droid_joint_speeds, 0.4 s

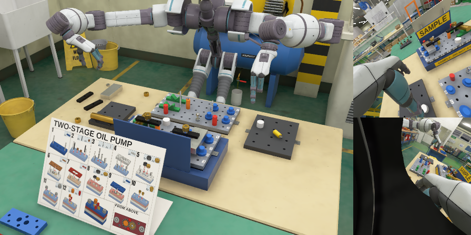R joints 115 69 -63 85 122 -100 -62, 671 -461 155, -15 0 -99, 4 100 0, 74, tips 22 11 154, 34 105 155, 9 105 155. L joints 143 69 -92 106 76 -72 40, 773 391 206, 0 0 -100, -100 -2 0, 82, tips 22 12 153, 22 -128 153, 9 -53 96. Torso joints 287. Base. Camera 2013 506 877, -78 -29 -55, -35 94 -1

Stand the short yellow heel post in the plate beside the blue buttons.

[0.00, 0.00, 0.00, 0.00, 0.00, 0.00, 0.00, 0.38, 0.000, 0.000, 0.000, 0.000, 0.000, 0.000, 0.000, 0.000, 0.000, 0.00, 0.02, 0.00, -0.02, -0.02, 0.00, -0.15, 0.42, 0.000, -0.026, 0.003, -0.001, 0.026, 0.004, -0.001, -0.002, -0.003, 0.000, 0.000, 0.000, 0.000]
